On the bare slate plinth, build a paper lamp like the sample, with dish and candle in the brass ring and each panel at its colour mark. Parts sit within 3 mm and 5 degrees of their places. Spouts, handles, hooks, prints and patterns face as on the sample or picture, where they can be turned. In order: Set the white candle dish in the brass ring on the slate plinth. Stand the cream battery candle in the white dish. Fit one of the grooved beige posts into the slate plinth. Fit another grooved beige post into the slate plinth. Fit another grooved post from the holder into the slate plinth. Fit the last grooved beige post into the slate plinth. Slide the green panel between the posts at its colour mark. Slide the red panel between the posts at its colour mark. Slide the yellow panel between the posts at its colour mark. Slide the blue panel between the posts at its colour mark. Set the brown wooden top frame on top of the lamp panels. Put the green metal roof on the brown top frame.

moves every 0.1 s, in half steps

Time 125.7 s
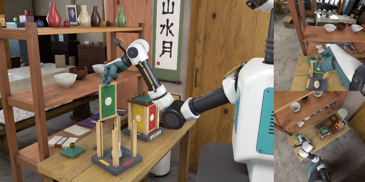C516 R464567511460587470441500581000t516536624i517551625m506545563r489543556l478542551e540589480

hold
R501500498
R499502497
R500506496
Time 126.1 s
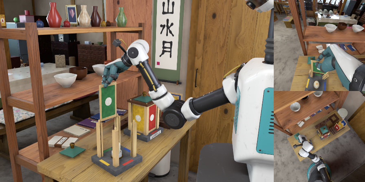C516 R464568512460587470440500580000t516536624i517551625m506545563r489543556l478542551e541590481

R502504496
hold
hold
hold
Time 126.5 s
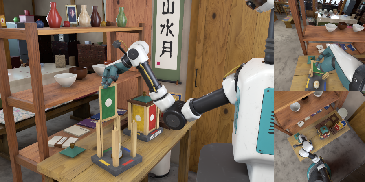C516 R464569512460587470440500580000t516536624i517551625m506545563r489543556l478542551e542590481

hold
R502510496
R502528496
R502550496
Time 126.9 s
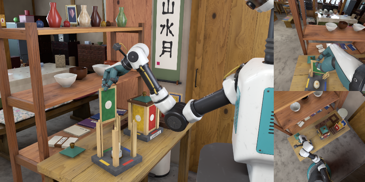C516 R464573511460587470440500580000t516536624i517551625m506545563r489543556l478542551e543592480

R502562496
R502572496
R502576496
R502576496502500501500
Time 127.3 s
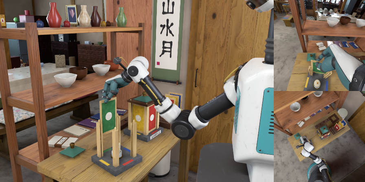C516 R464585511460587470440500580000t516536624i517551625m506545563r489543556l478542551e550600478

R502576496
R502578496
R501574498
R502566496501500498500
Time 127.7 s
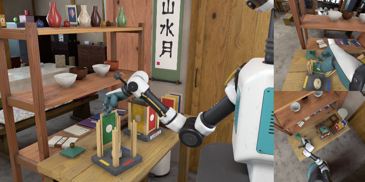C516 R465603511460587470440499580000t516536624i517551625m506545563r489543556l478542551e557606475

R500554496
R500538496
R501524498
R503508499502500501500
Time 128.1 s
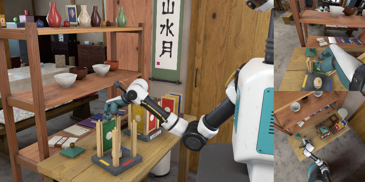C516 R464610511461587470440500580000t516536624i517551625m506545563r489543556l478542551e560609472

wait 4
Rt501505499i500495498
R500494496t499500500i500499500
R500492496t500498500i500502500
R501488498t500496500i500504500
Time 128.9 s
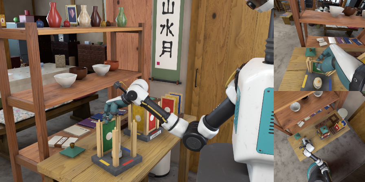C516 R464610511460587471439499580000t515535624i517552625m506545563r489543556l478542551e560609472

R503474499t501490500i499516501m500500502r500499502l500499501
R507456503500502500500t500481500i498521500m500499505r501497503l501497503
R524440525499512502500t500487500i499519500m500499504r500498506l500499504
R542438551499522502500m500499507r500499504l501499503
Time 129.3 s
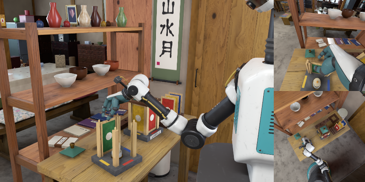C516 R466604513459587472442499581022t515520624i516570625m506544567r490540559l478540553e559607475

R559442572499530502500i500504500m500500506r500500503l501500506
R566452580499532502500m500500506r500500502
R571460584499536502500r500500502
R571464584499536502500r500500502
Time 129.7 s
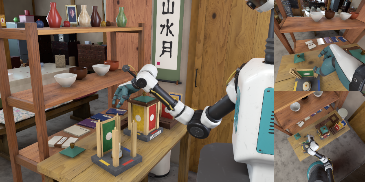C516 R478594529453586481461499592025t515519624i516575625m506543574r490540563l479539559e569602489

R569464584499536502500r500500502
R569466584500536500500r500500502
R568466585500536500500r500500502
R570466586499536502500
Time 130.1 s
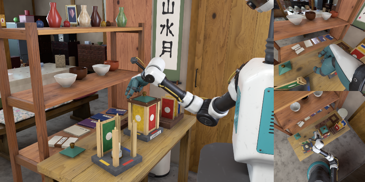C516 R491588547449586492484500599025t515519624i516575625m506543574r490540565l479539559e582593501

R570464586499536502500
R570464586501536503500
R568466585501536503500
R569468584502534501500
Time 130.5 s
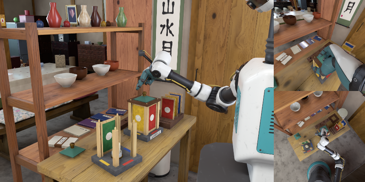C516 R504582565447585505508500600025t515519624i516575625m506543574r490540566l479540559e594581509

R571472584500534500500
R571476584500534500500
R572482585499534502500
R572488585502532501500
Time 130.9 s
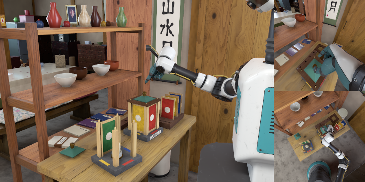C516 R518578583449585516531501595025t515519624i516575625m506543574r490540566l479540559e600571514

R575498584502530501500
R577508581502530501500
R579520577500526500500
R578532573501522498500
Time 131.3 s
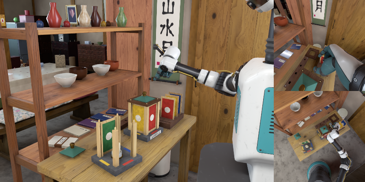C516 R533580600453584526549500587025t515519624i516575625m506543574r490540566l479540559e603566515

R577546570501518498500
R574556564501516498500
R565568553500514500500
R558576545500512500500
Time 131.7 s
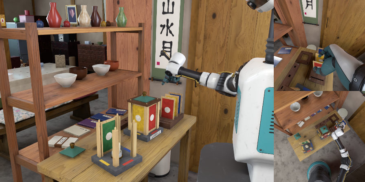C516 R546589613456585530557500582025t515519624i516575625m506543574r490540566l479540559e603567515

R541574530501508498500
R525564518
R511544505501502498500
R505528498
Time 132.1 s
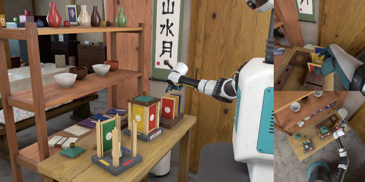C516 R553604619458585532561500579025t515519624i516575625m506543574r490540566l479540559e599573513

hold
hold
R502496496
hold
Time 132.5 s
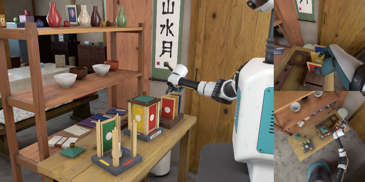C516 R553606619458585532561500579025t515519624i516575625m506543574r490540566l479540559e599574512

hold
hold
R495510502t500505500i500496500
R487526509
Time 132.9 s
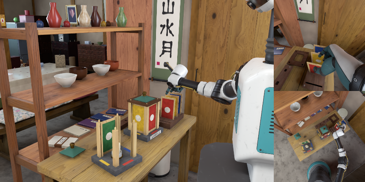C516 R553607620458585533561500579024t515519624i516574625m506543574r490540566l479540559e597575512

R479540512
R477540511502502501500t499504500i499496500
R481530507i499496500
R488518501t500503500
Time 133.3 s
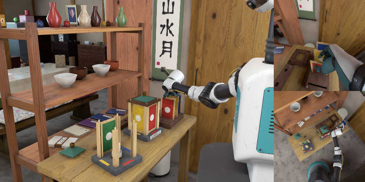C516 R549615623458585533562500579016t515525624i515569625m506543574r490540566l479540559e584578510

R496504498500500500500t500504500i500495500
Ri500495500
Rt500504500i500495500
Rt500504500i500495500
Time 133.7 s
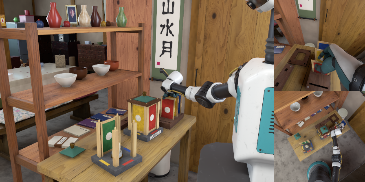C516 R548616623458585533562500579010t515529624i515564625m506543574r490540566l479540559e581577510

R503496495t500504500i500495500
Rt500504500i501495500
Rt500504500i501495500
Rt500504500i501495500
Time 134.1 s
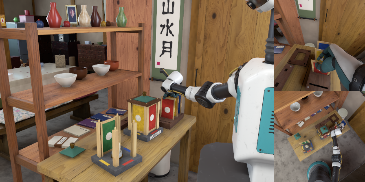C516 R548616623458585533562500579002t515533624i516558626m506543574r490540566l479540559e581577510

Rt500504500i500495500
Rt500504500i500495500
Rt500504500i500495500
Rt500504500
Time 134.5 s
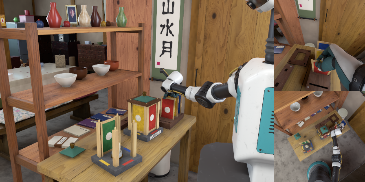C516 R548616623458585533562500579000t515537625i516554626m506543574r490540566l479540559e581577510

Rt500503499i501495498
R503494493t501508497i502492497m500500498r500500498l500500498
Rt501513495i502489496m500500497r500500497
Ri501492497m500500497l501500497
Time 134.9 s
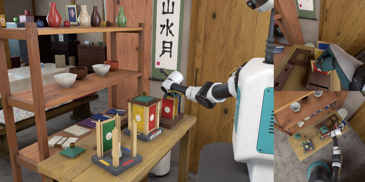C516 R548616623458585533562500579000t515536625i517550625m506544572r490540564l479540558e581578510

Rm500500497r500500497
Rt501513496m500500497r500500497l501500498
Rm500500497l500500498
R501482494m500500497r500500497l500500498
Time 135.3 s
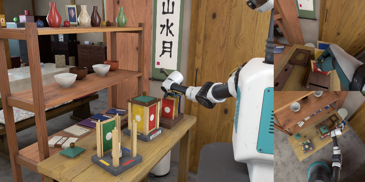C516 R548616623458585533562500579000t515536625i517550625m506544568r490540561l479540555e581578510

R501460494
R503430495m500500497r500501497l500501498
R503402493
R503384495i501494497m500500497r500501498l500501498
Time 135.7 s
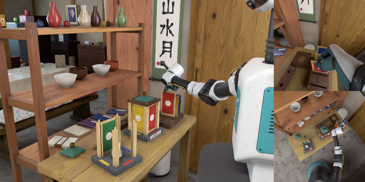C516 R548602623458585533562500579000t515536625i517549625m506544565r490541558l479541553e584575512

R503374495
R503376495
R503374495t502513495m500501499r500501499l500501499
R501376494
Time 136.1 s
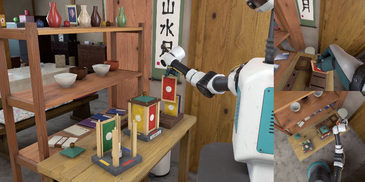C516 R549578623458585533562500579000t515536625i517550625m506544563r490541557l478541552e583567515

R501374494
R498376490500498500500t503513496r499501499
R492378480500496500500
R482388463501490498500
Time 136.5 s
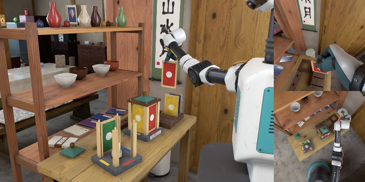C516 R547555621457585531560501580000t515536624i517549625m506545563r490542556l478542551e572554516

R467406438501484498500
R456434419501476498500
R447466406501472498500
R442488397499468497500
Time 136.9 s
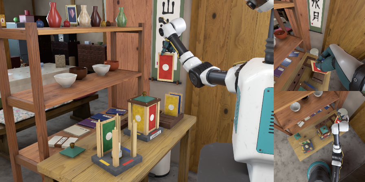C516 R538544606455585525547499588000t515536624i517549625m506545563r490542556l478542551e573556516

R440502394499468497500
R438508393497468496500
R436510392497466496500
R436510392496466498500
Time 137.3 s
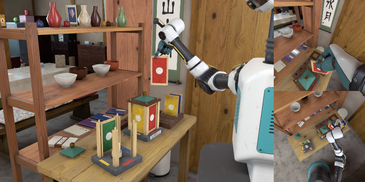C516 R526546585453587515527498596000t515536624i517549625m506545563r490542556l478542551e584563516

R437510395499468497500
R435510394499468497500
R433510393499466497500
R435510394499466497500
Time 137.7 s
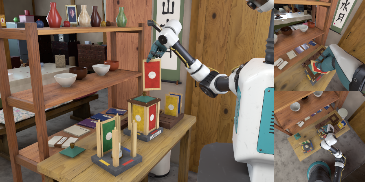C516 R516548567452588506509498600000t515536624i517549625m506545563r490542556l478542551e586566515

R436512397499468497500t503514495i501495498r500501500
R435520398499470497500
R440534403499470497500
R447556415501474498500
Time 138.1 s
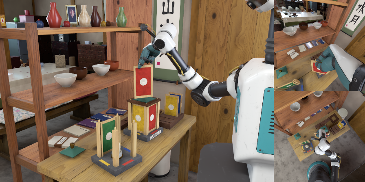C516 R502554545454589496486498599000t516536624i517550625m506545563r490543556l478542551e576575510

R459580432501480498500
R471598453501486498500
R484608473
R495602487500496500500
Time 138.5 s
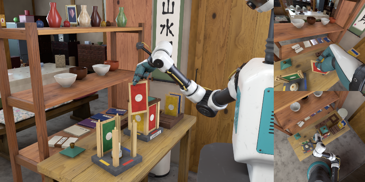C516 R497574537455589492478497597000t516536624i517550625m506545563r490543556l478542551e581586505

R499586493
R500562496
R499538497
R499518497
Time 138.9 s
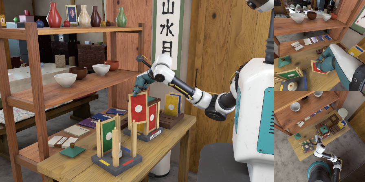C516 R498586537455589492477497597000t516536624i517550625m506545563r490543556l478542551e590590504

R499506497
hold
hold
hold
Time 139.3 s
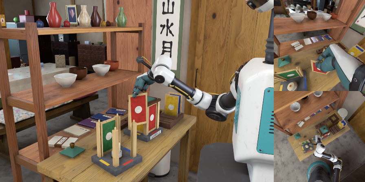C516 R498586537455589492477497597000t516536624i517550625m506545563r490543556l478542551e591591503

hold
R499496497
R496496500
hold
hold
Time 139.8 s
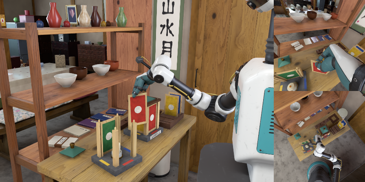C516 R497587537455589492477497597000t516536624i517550625m506545563r490543556l478542551e590591503

hold
hold
R501486498e509482504
R501468498e507468503
R501448498e504452502
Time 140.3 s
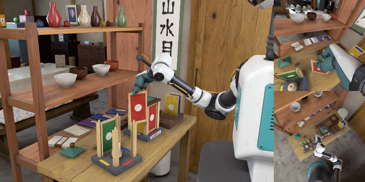C516 R497583537455589492477497597000t516536624i517550625m506545563r490543556l478542551e590589503

R500440496e498448499
R498438495e496446498
R497446496e501448498
R499454497e505450498
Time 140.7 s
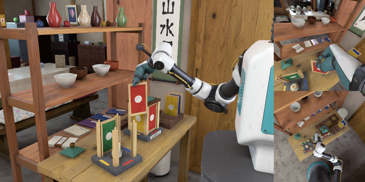C516 R497572537455589492477497597000t516536624i517550625m506545563r490543556l478542551e588580502

R499464497e510454498
R499478497
hold
hold
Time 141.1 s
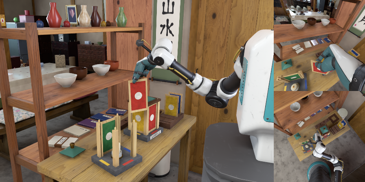C516 R497569537455589492477497597000t516536624i517550625m506545563r490543556l478542551e589574501

hold
hold
hold
B501503500
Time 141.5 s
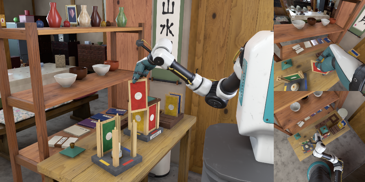C516 R497568537455589492477497597000t516536624i517550625m506545563r490543556l478542551e588575501

B503513499
B506525497
B508532496
B508527497
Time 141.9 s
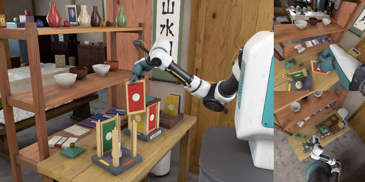C516 R493568529455589492478497597000t516536624i517550625m506545563r490543556l478542551e584575493

B504514499
hold
R514506522497500501500
R514500513
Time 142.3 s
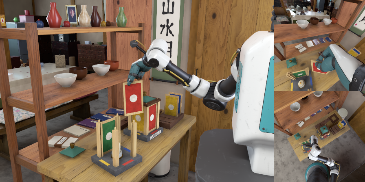C516 R492569529455589492478498598000t516536624i517550625m506545563r490543556l478542551e584574492

hold
hold
hold
hold
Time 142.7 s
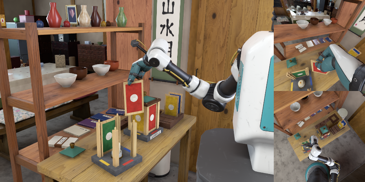C516 R491568527455589492478497597000t516536624i517550625m506545563r490543556l478542551e582575491

hold
hold
hold
R496488480500494500500
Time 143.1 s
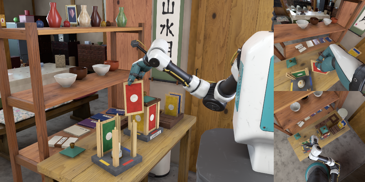C516 R492569528455589492478498597000t516536624i517550625m506545563r490543556l478542551e583574491

R489480457499486502500
R483470434498476504500
R482466421496470503500
R480460411496466503500
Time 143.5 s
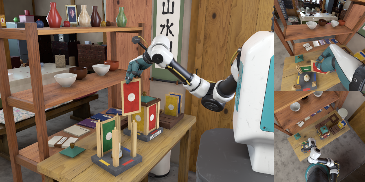C516 R489563515456588483462499593000t516536624i517550625m506545563r490543556l478542551e582574491

R478460406495466502500
R477466405495466502500
R477476409495466502500
R482494430496474503500
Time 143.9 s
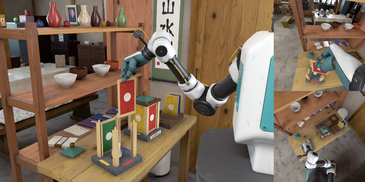C516 R485558497459587471442500582000t516536624i517550625m506545563r490543556l478542551e573577487

R487510452497482501500
R495518473
R499516488498496499500
R500510496
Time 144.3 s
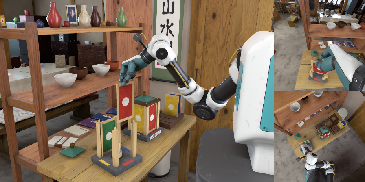C516 R484561493461586467438501578000t516536624i517550625m506545563r490543556l478542551e572581484

hold
hold
R499496497
hold
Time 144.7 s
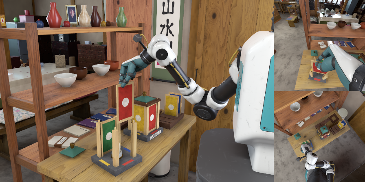C516 R484562493461586467438502578000t516536624i517550625m506545563r490543556l478542551e572581484

hold
hold
R498500495501498503500
R497504492
